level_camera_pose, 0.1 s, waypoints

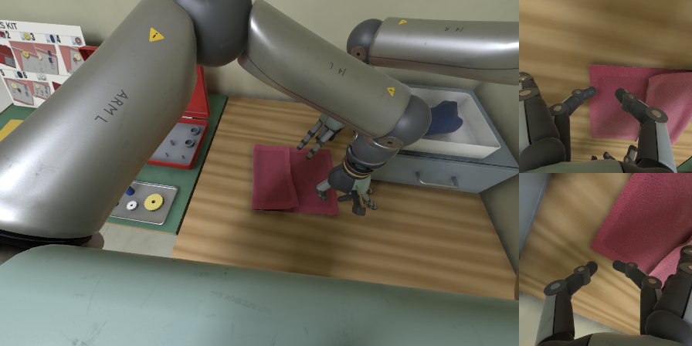R 222 514 448, -1 100 1, -82 0 -57, 22, tips 0 -21 144, 23 101 130, 0 18 145, -23 100 132. L 206 516 241, -1 100 0, -100 -1 9, 28, tips 0 24 145, 23 -101 131, 0 -22 147, -23 -100 132. Base. Camera 585, 0 85 53, 100 0 0
R556629362499600501418500443022t500500500i500500500m500500500r500500500 L552629310499600500400499509028t500500500i500500500m500500500r500500500 B500500500

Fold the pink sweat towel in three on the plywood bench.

R556631362499600501406500465027t500498501i500501499m500503501r500504496 L552631310500600500400500510028t500501500i500498498r500496496 B500501500
